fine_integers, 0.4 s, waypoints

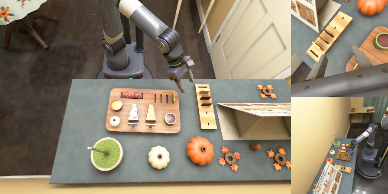R 399 373 148, 41 49 -77, 77 -64 0, 62. Base. Camera 724 166 734, -41 3 -91, 1 100 2
39942,37291,14801,-24599,-11596,-8788,6171,0,0,0

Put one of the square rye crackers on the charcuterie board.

38796,43688,12877,-27723,-5680,-10057,6171,8,-7,4
